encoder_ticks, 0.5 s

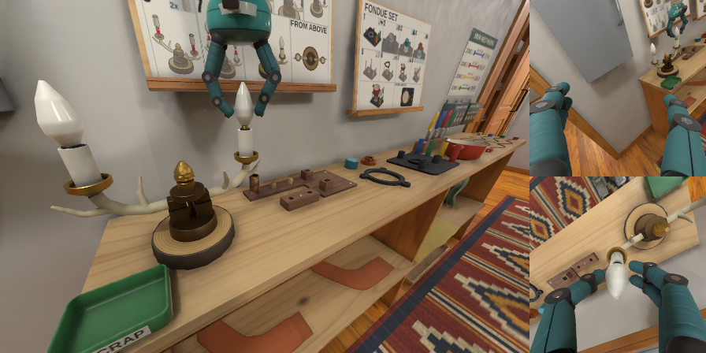R joints 138 51 -133 93 -43 61 156, 483 -169 1054, 0 0 -100, 45 89 0, 34, tips 0 -27 146, 12 23 147, -12 25 147. L joints -4 31 99 133 -58 104 -131, 169 443 1155, 88 -43 -20, -47 -78 -41, 126, tips 0 75 145, 12 -74 147, -12 -74 147. Torso joints 482. Base. Head -29 25. Camera 189 -45 1071, 79 -45 -42, -49 -87 0
3616,2624,537,3110,1555,2746,3826,34,0,-27,146,12,23,147,-12,25,147,2006,2405,3171,3556,1386,3229,556,126,0,75,145,12,-74,147,-12,-74,147,482,0,0,2048,1714,2329

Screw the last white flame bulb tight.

3529,2676,681,3107,1445,2822,3225,37,0,-27,146,12,27,147,-12,26,147,2006,2405,3170,3556,1385,3229,556,126,0,75,145,12,-74,147,-12,-74,147,482,0,0,2048,1714,2329
